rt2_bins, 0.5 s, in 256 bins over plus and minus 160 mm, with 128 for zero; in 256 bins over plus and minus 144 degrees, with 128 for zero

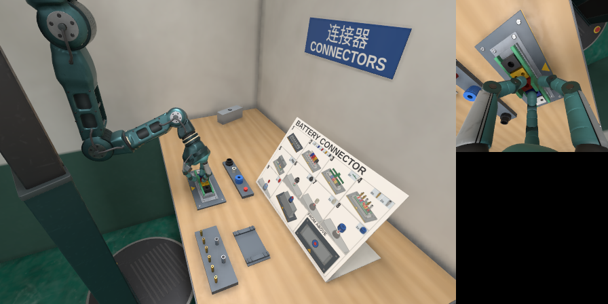R 298 -166 860, 5 3 -100, -10 99 2, 24, tips 0 -20 153, 18 10 153, -18 10 153. Base. Camera -83 -735 1432, 56 60 -56, 72 -69 -2

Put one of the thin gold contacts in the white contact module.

0 118 115 148 128 128 124 237 128 130 128 126 128 128 130 127 128 128 128 128
